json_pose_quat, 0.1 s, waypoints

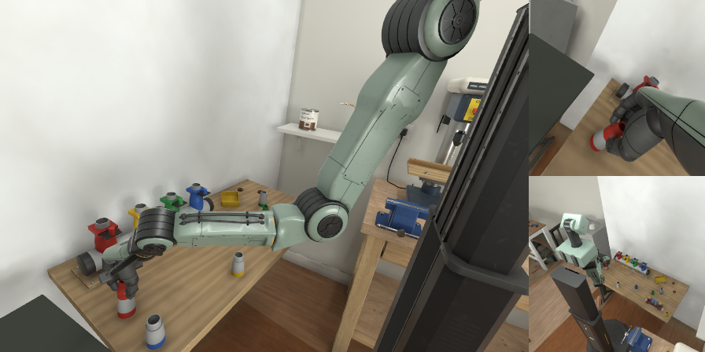R 582 288 83, 3 -1 -100, 98 -18 3, 28, tips 20 33 148, 32 80 150, 8 80 150, -13 52 67. Base. Camera 120 588 610, 35 -85 -38, -90 -41 10
{"arm": {"position": [0.582, 0.288, 0.083], "rotation": [0.014, 0.769, 0.639, 0.009], "gripper": 0.028, "thumb": [0.020, 0.033, 0.148], "index": [0.032, 0.080, 0.150], "middle": [0.008, 0.080, 0.150], "ring": [-0.013, 0.052, 0.067]}, "base": [0.000, 0.000, 0.000]}

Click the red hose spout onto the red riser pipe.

{"arm": {"position": [0.582, 0.288, 0.081], "rotation": [0.015, 0.770, 0.638, 0.003], "gripper": 0.027, "thumb": [0.019, 0.033, 0.148], "index": [0.031, 0.080, 0.149], "ring": [-0.013, 0.051, 0.068]}}
